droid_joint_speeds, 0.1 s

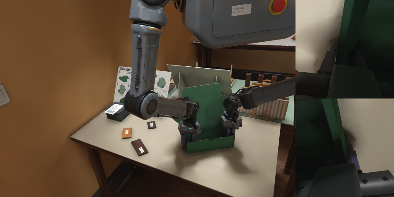R joints -15 16 -42 85 -3 -63 47, 195 -105 809, 0 0 -100, -1 -100 0, 13. L joints -14 17 -46 86 5 -68 43, 196 118 814, 0 9 -100, -1 -100 -9, 38. Torso joints 692. Base. Camera -652 327 1565, 88 -4 -48, -10 -99 -11

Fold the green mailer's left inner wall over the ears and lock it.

[0.00, -0.01, -0.01, 0.00, 0.01, 0.00, 0.00, 1.00, -0.03, 0.01, 0.06, -0.01, -0.02, 0.00, -0.04, 1.00, 0.000, 0.000, 0.000, 0.00]
